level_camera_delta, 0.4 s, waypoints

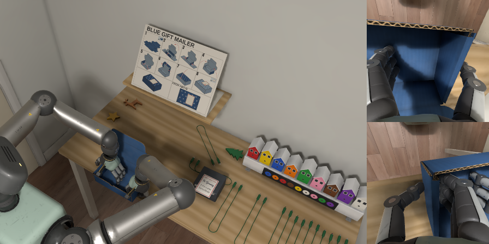R -169 1442 821, -21 97 13, -83 -25 50, 8, tips 0 -14 143, 23 12 145, 0 12 145, -23 12 145. L -309 1431 928, -15 98 10, -85 -18 49, 122, tips 0 70 145, 23 -68 146, 0 -69 146, -23 -66 147. Base. Camera 2243, 2 75 66, 100 -3 0

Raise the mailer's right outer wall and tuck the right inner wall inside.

R502496501510500517492t500520491i500492498m500492497r500491497 L497514500502500507499t500500500i500501500m500501501r500494499 B500500500
